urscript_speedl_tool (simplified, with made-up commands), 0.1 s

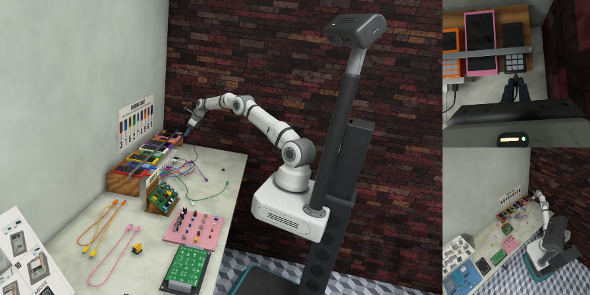R -151 641 1779, -41 91 7, 17 0 99, 9. Base. Camera 1549, 4 37 93, 99 -12 0

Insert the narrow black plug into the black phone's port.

speedl(in_tool([0.020, 0.003, 0.019, 0.02, -0.03, -0.01]), a=5)
rq_move(255)
set_base([0.000, 0.000, 0.00])
